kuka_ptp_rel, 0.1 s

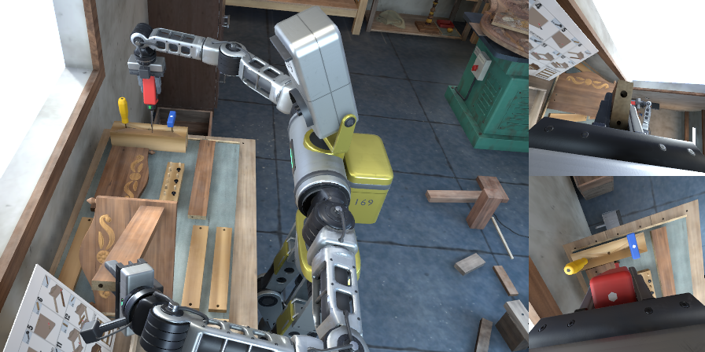R joints 98 45 -98 36 -92 95 -95, 540 -515 272, -6 -13 -99, -100 9 5, 42. L joints 101 90 -85 93 -36 62 -162, 465 369 444, 56 -74 -38, -1 -46 89, 18. Torso joints 463. Base. Camera 282 883 1166, -9 -74 -67, -99 2 11

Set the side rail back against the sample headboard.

R: PTP_REL {A1 -0.43, A2 -1.09, A3 -1.37, A4 -1.88, A5 -2.52, A6 -2.35, A7 -1.18}
R: GRIP(31.8)
L: GRIP(0.0)
